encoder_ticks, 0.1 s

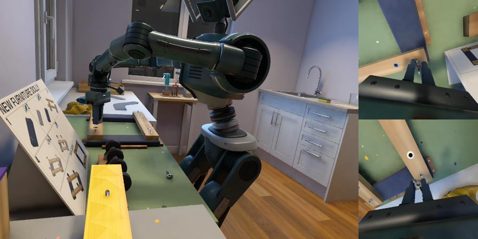R joints 72 76 -78 81 -94 84 -69, 442 -518 115, 0 0 -100, 96 -27 0, 17. L joints 98 -13 -116 65 -71 69 41, 451 -122 103, 1 0 -100, 52 85 1, 17. Torso joints 386. Base. Camera 464 878 370, -33 -92 -23, -94 31 11
2866,2910,1163,2973,984,3002,1262,17,3159,1899,733,2785,1239,2834,2516,17,386,0,0,2048

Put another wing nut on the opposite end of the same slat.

2856,2903,1162,2938,982,2988,1234,12,3158,1900,733,2785,1239,2835,2516,12,386,0,0,2048
